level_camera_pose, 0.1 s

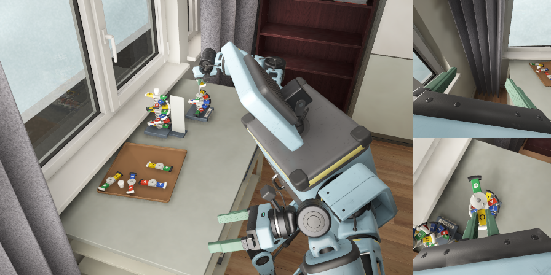R -22 916 1662, -16 86 48, 95 0 31, 17. L 30 666 520, -94 33 8, 20 34 92, 110. Base. Camera 1140, 0 61 79, 100 0 0
R494729666484586548595500531017 L508666380406533508520534592110 B500500500

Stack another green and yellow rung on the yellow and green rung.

R494737666484586548595500531000
